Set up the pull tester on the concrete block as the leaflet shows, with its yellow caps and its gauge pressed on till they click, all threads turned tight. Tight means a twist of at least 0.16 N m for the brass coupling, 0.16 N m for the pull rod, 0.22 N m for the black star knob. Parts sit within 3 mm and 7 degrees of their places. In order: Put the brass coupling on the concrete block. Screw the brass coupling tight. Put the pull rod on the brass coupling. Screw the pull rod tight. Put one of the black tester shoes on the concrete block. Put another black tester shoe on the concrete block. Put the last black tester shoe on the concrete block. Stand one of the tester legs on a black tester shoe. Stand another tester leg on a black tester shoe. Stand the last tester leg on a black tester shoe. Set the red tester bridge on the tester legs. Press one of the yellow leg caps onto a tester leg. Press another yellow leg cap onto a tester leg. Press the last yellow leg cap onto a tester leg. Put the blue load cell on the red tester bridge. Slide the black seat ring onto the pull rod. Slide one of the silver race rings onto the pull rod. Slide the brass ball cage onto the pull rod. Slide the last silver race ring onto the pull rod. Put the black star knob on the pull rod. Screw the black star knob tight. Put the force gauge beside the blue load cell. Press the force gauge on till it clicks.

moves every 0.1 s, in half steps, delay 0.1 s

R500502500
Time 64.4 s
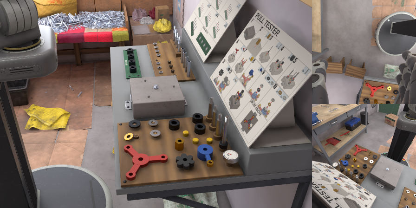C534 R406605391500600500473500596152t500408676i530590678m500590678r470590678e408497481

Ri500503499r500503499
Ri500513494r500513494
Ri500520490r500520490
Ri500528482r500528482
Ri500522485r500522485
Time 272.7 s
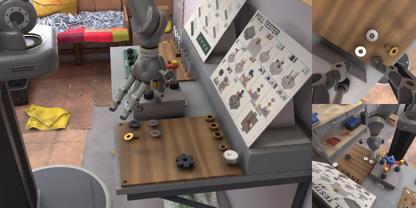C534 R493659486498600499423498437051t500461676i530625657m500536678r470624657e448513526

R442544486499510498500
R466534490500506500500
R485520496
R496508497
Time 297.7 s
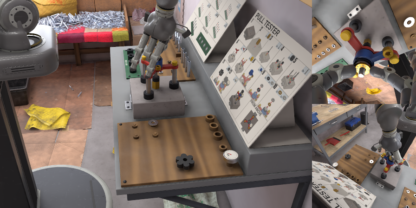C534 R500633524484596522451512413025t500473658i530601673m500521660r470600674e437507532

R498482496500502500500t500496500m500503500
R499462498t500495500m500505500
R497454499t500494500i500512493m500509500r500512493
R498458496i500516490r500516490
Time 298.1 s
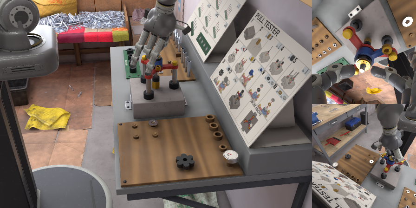C534 R500628524484596522451512414031t500470658i530601673m500524660r470600674e434505531

R500476496i500516489r500516490
R499494498t500499500i500513490r500512491
Ri500509493r500509492
Ri500507495r500505496
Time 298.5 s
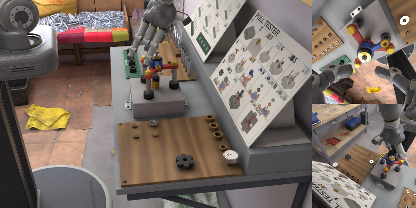C534 R500622524484596522451512414042t500466658i530618663m500532660r470618663e431503530

Rt500500501r500505496
Rt500493508m500507507
Rt500476518i500501499m500525517
Rt500458519m500545518r500502498
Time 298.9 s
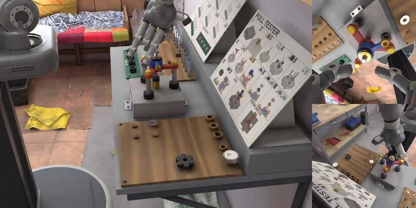C534 R500622524484596522451511414045t500465659i530623659m500533661r470622659e431503530

Rt500453512m500549511
Rm500534502
Rt500482499m500516499r500501499
Rt500490497m500505499
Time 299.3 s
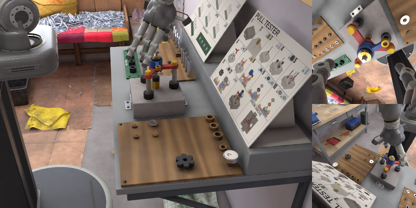C534 R500622524484596522451511414145t500417679i530623659m500586679r470624658e431503530

hold
Rt500500499m500496500
R499504494t500510499m500488500
R499508489499502498500t500511500
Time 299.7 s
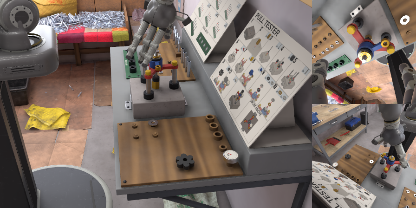C534 R500622524484596522451511414152t500409676i530623659m500590678r470625657e431503530

R497510484499506498500t500510499m500490499
R497512479497506499500t500508499m500490499
R499516474496508497500t500507500m500489500
R497520470494510496500t500506500m500488500
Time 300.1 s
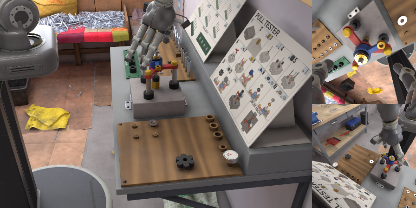C534 R500624521485597521448511415130t500422676i530623659m500575678r470625657e431503529

R495524467494510496500t500507500m500488500
R496526464494510496500t500507500m500488500
R497526462493512495500t500508500m500488500
R495526462491512495500t500508499m500488500
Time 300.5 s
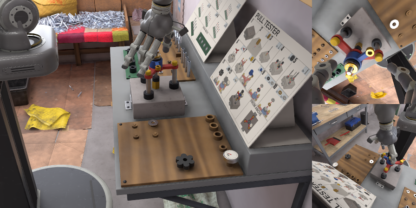C534 R500630513490598518441508420105t500430676i530623659m500559678r470625657e433504530

R495524462492512497500t500509500m500488500
R495526462492512497500t500509500m500488500
R497526462492512497500t500509500m500488500
R497526462491512495500t500510500m500488500
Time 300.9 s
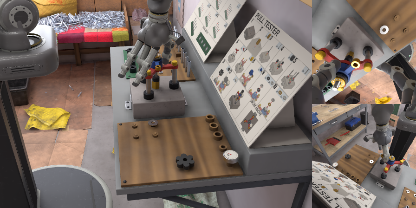C534 R499635506493599513435505425085t500438676i530623659m500546678r470625657e435505530

R497526462491512495500t500510500m500495500
R495526462492512497500t500509500m500495500e513514518
R496526464494512496500t500511500m500496500
R496528464492512497500t500512500
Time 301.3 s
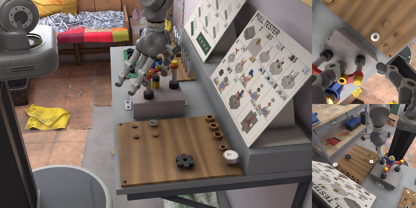C534 R499640498496600508428503431065t500449676i530623659m500537678r470625657e438508532

R496528464492512497500t500512500
R498528468493510499500t500501500m500497500
R498530472495508498500t500503499i500499500m500493499r500496503
R499534476495508498500i500502498m500499500r500500499
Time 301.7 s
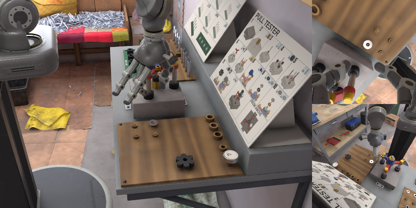C534 R498646491498600502422500438050t500460676i530623659m500533678r470625657e442511533

R497534479496506500500t500505499i500501499m500497499r500499501
R497534484497504499500t500503500i500505496m500504500r500503498
R499536489t500500501m500502500
R498536492497502499500t500503501m500503501
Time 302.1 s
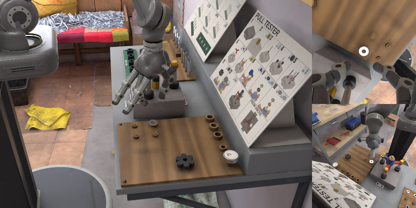C534 R498654487498600500419498441045t500462675i530621660m500530677r470624657e448515533

R497534495t500503500
R497532499
R499532498
R499532498
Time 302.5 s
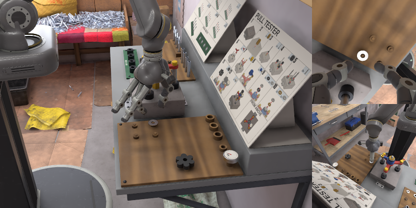C534 R498661486499600498419498442046t500464676i530625657m500533678r470625657e453519533

R498528496
R498522496
R498518496
R499512498
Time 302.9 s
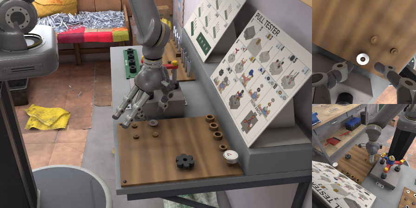C534 R498667486499600498419498442045t500465676i530625657m500533678r470625657e456522532

R499506498
hold
hold
R499518498
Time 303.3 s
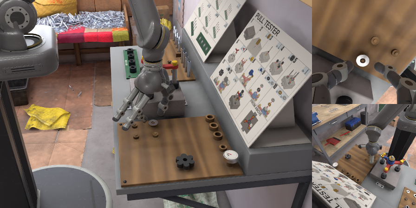C534 R498669486499600498419498442045t500465676i530625657m500533678r470625657e457523532

R500532500
R500534500
R499528498t500504500m500495500
R498518496t500505500m500494500
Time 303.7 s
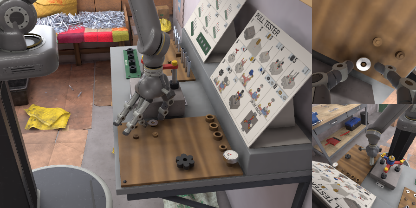C534 R498675486498600498419498442045t500465676i530625657m500533678r470625657e460526531

R498508496502498499500m500494500
Rt500504500m500494499
R497502499500502500500t500505500m500494500
Rm500494500
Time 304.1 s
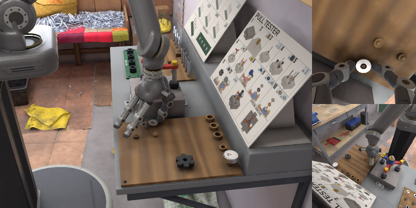C534 R498676486499600499419499441033t500469676i530625657m500526678r470625657e462527530

R499502498500498500500t500501500m500499500
R498502496500498500500t500503499i500498502m500494498r500498502
Rt500504499i500494506m500492497r500493506
Rt500506498i500493506m500491497r500491508
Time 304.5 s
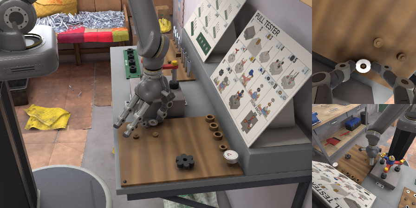C534 R498676486499600499419499441031t500470676i530624658m500524678r470624658e461527530

Ri500492506r500491507
R499500498i500492506r500492506
R499484498t500505499i500492506r500494505
R499462498i500492505r500493505
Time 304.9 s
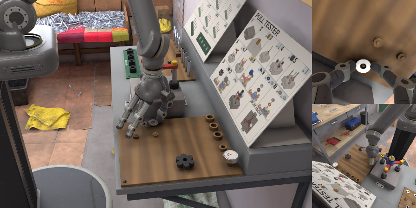C534 R498675486499600499419498441030t500471676i530614665m500524678r470613666e461527530

R499436498i500492505
R499414498r500497502
R504406503500498500500i500494503
R509406509501494502500
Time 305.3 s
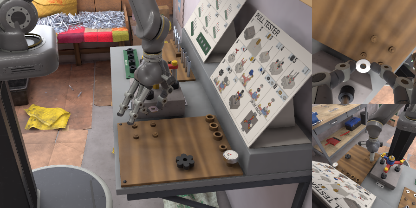C534 R498659486500600499419499441030t500470676i530606671m500524678r470608670e453519533

R523412524501484502500i500495502r500499500
R538422542501476502500
R544432554499470503500i500498501r500498501
R544436559498466501500r500496502
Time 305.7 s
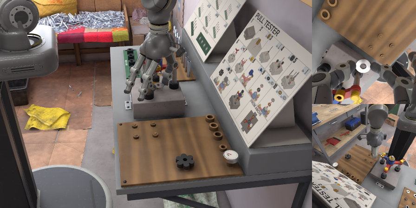C534 R505640494500600499428499431030t500471676i530600673m500524678r470607670e440510535

R531434565500464500500
R511434568503464501500
R489434570503464501500r500496502
R472436567500466500500
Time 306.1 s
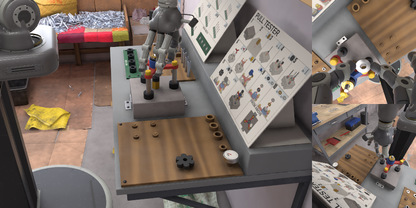C534 R510625509500600498450498414030t500471676i530600674m500524678r470603672e431505536

R462440563500468500500
R459450558501470502500
R470482539501478502500
R483512519501490502500
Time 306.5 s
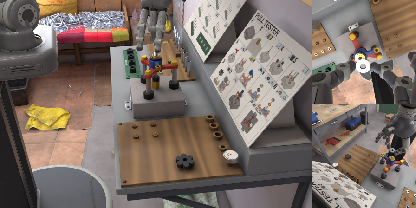C534 R501612523501600498473498404030t500471676i530600674m500524678r470600674e414497530

R493516508501496502500
R498508501
R498502496
hold
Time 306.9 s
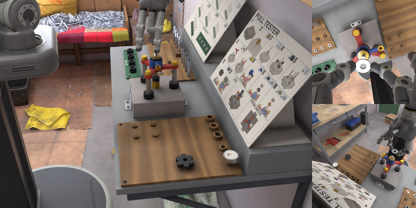C534 R501615525500600498475498403030t500471676i530600674m500524678r470600674e414497530

R498504496
R498522496504500500500
R499540494506500499500
R499544494504500500500
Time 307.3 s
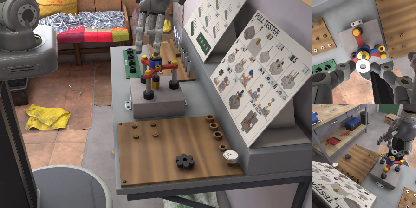C534 R501618525500600500475500403030t500471676i530600674m500524678r470600674e415498531

R498538496504500500500
R498528496
R498522496
R496520497
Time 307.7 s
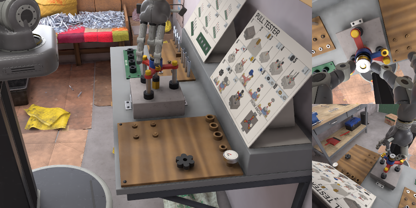C534 R501625524500600502475502403030t500471676i530600674m500524678r470600674e420500533

R498520496
R498512496
R499504498
hold
